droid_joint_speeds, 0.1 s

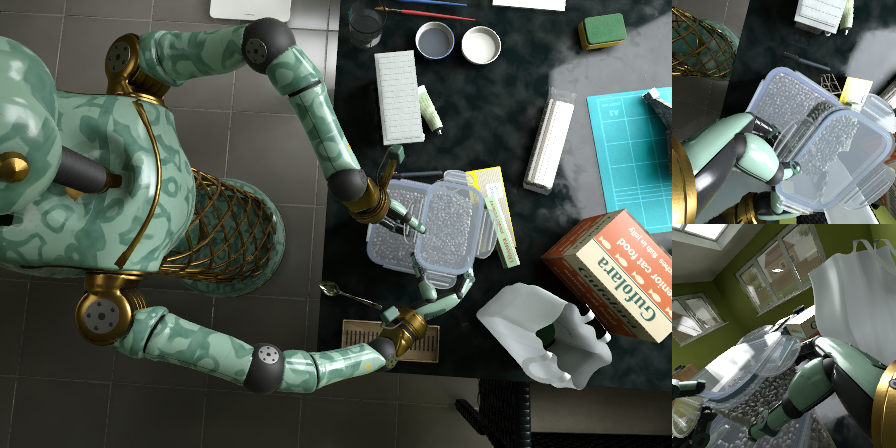R joints 87 21 42 43 -118 41 132, 583 -69 171, 5 96 -26, 100 -5 1, 78, tips 11 -15 101, 18 76 106, 4 75 106. L joints 118 5 56 81 -82 -42 -122, 525 -21 211, 87 -34 -34, 35 -5 94, 13, tips 12 -25 104, 17 -50 104, 4 -52 103. Torso joints 640. Camera 399 -117 1083, -2 11 -99, 100 6 -1

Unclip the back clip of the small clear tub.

[0.01, 0.01, 0.01, 0.03, 0.00, -0.01, -0.02, 0.22, 0.000, 0.000, 0.000, 0.000, 0.000, 0.000, 0.000, 0.000, 0.000, 0.01, 0.00, 0.00, 0.02, -0.01, 0.00, 0.02, 0.85, -0.002, 0.018, 0.012, 0.000, 0.000, 0.000, 0.000, -0.010, 0.001, 0.000]
